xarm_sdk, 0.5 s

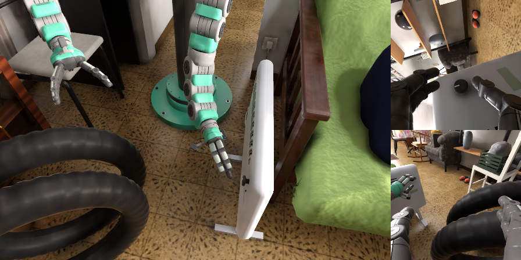R 714 -298 722, 79 48 -38, 55 -83 11, 126, tips 0 -75 146, 12 74 147, -12 74 147. L 874 124 537, 94 31 -14, -22 27 -94, 50, tips 0 34 146, 12 -33 147, -12 -33 147. Camera 1280 31 1220, -64 0 -77, 0 100 0
right.set_servo_cartesian([714.0, -297.7, 721.6, 164.3, -66.9, 48.3])
right.set_gripper_position(850)
right.move_thumb(0.0, -74.9, 145.6)
right.move_index(11.5, 73.6, 146.7)
right.move_middle(-11.5, 73.6, 146.7)
left.set_servo_cartesian([873.8, 124.0, 536.9, -98.3, 19.1, -74.6])
left.set_gripper_position(336)
left.move_thumb(0.0, 33.8, 145.9)
left.move_index(11.5, -33.2, 146.7)
left.move_middle(-11.5, -33.2, 146.7)

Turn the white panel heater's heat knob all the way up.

right.set_servo_cartesian([714.0, -297.6, 721.6, 164.3, -66.9, 48.3])
left.set_servo_cartesian([895.8, 151.9, 530.3, -98.2, 15.9, -77.0])
left.set_gripper_position(298)
left.move_thumb(0.0, 30.8, 145.9)
left.move_index(11.5, -31.2, 146.7)
left.move_middle(-11.5, -31.2, 146.7)
